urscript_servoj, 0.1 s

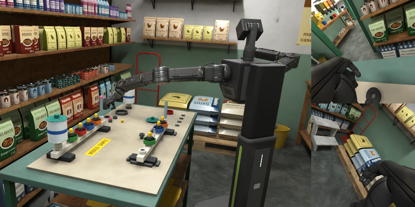R joints 131 74 -122 104 77 -66 44, 532 -399 265, 0 0 -100, 98 -21 0, 43, tips 12 12 104, 20 67 105, 6 67 106, -8 33 56, -18 33 50. L joints 81 77 -106 55 64 -48 89, 456 736 60, 20 -1 -98, -4 -100 0, 32, tips 13 -9 91, 13 -70 92, 5 -37 63, -8 -34 56, -18 -33 51. Torso joints 754. Base. Camera -1179 1155 598, 87 -41 -28, -41 -91 5
servoj([2.2871, 1.2946, -2.1361, 1.8139, 1.3474, -1.1590, 0.7615]) # right
rq_move(120) # right
set_thumb([0.012, 0.012, 0.104]) # right
set_index([0.020, 0.067, 0.105]) # right
set_middle([0.006, 0.067, 0.106]) # right
set_ring([-0.008, 0.033, 0.056]) # right
set_little([-0.018, 0.033, 0.050]) # right
servoj([1.4189, 1.3455, -1.8544, 0.9623, 1.1233, -0.8362, 1.5514]) # left
rq_move(154) # left
set_thumb([0.013, -0.009, 0.091]) # left
set_index([0.013, -0.070, 0.092]) # left
set_middle([0.005, -0.037, 0.063]) # left
set_ring([-0.008, -0.034, 0.056]) # left
set_little([-0.018, -0.033, 0.051]) # left
set_torso([0.754])
set_base([0.000, 0.000, 0.0000])

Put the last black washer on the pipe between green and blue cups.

rq_move(121) # right
set_ring([-0.008, 0.034, 0.056]) # right
servoj([1.3910, 1.3278, -1.8611, 0.9359, 1.1372, -0.8074, 1.5583]) # left
set_base([0.000, 0.000, -0.0003])
